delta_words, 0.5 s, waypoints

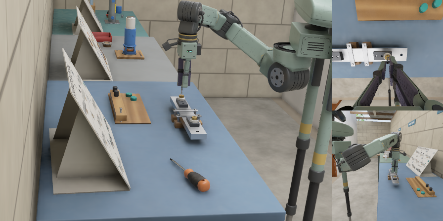R 101 565 1828, 0 100 0, -16 0 99, 8. Base. Camera 681, 2 35 94, 100 -7 0

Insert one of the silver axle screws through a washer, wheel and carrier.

R down 12 tipaway 0 close 8
